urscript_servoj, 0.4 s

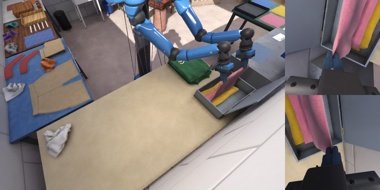R joints -20 48 76 -15 -96 -65, 735 -37 1067, 50 -9 -86, 85 -15 51, 4. L joints -2 49 74 4 -93 -97, 774 174 1067, 50 -9 -86, -85 15 -51, 4. Torso joints 667. Base. Camera 773 -783 1792, -41 32 -85, 69 72 -6
servoj([-0.3512, 0.8357, 1.3210, -0.2613, -1.6825, -1.1337]) # right
rq_move(243) # right
servoj([-0.0359, 0.8465, 1.2977, 0.0757, -1.6181, -1.6858]) # left
rq_move(243) # left
set_torso([0.667])
set_base([0.000, 0.000, 0.0000])

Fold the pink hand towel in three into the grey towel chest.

servoj([-0.3264, 0.8634, 1.1556, -0.2555, -1.5138, -1.1227]) # right
rq_move(255) # right
servoj([-0.0438, 0.8865, 1.1097, 0.0726, -1.4400, -1.6934]) # left
rq_move(255) # left
set_base([0.000, 0.000, 0.0002])
